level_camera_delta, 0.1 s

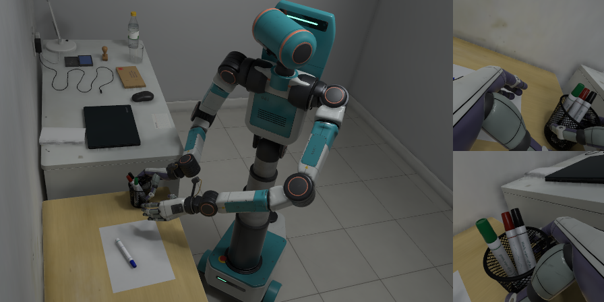R -182 1203 1327, -50 64 -58, -75 0 66, 79, tips 14 -1 123, 21 97 121, 4 89 123, -13 91 120, -28 91 103. L -104 1162 1230, -54 50 68, 78 0 63, 93, tips 15 10 122, 21 -104 119, 4 -105 123, -13 -105 120, -28 -101 99. Camera 1267, 8 59 81, 99 -13 0

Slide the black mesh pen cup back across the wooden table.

R489485496500500500485t502519500i500496501m500492500r500500500l500501500 L500500500t500501500i500500500m500500500r500500500l500500500
